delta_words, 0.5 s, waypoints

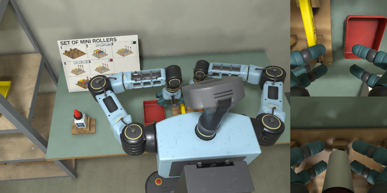R 249 1124 735, -1 100 0, 100 0 6, 37, tips 19 -27 111, 19 26 111, -19 26 111, -19 -26 111. L 100 1007 607, 0 100 0, -100 0 -7, 35, tips 19 26 110, 19 -25 110, -19 -25 110, -19 26 110. Base. Camera 1992, -2 84 54, 100 2 0

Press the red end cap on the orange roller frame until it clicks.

R right 22 up 87 away 4 tipaway 0 open 15t500492506i500508506m500508506r500492506 L right 1 away 2 tipaway 0t500501500i500499500m500500500r500500500 B500500500
